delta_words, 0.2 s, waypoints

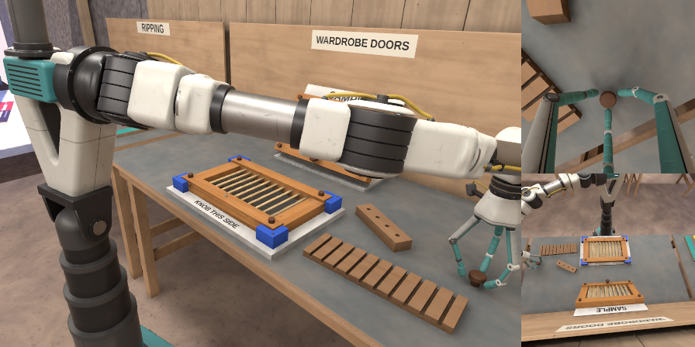R 478 521 597, 0 100 0, 95 0 -32, 43, tips 0 -28 199, 24 14 200, -24 14 199. Base. Camera 549, 0 42 91, 100 0 0

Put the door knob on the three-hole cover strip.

R right 0 close 6t500505500i495497500m504498500 B500500500
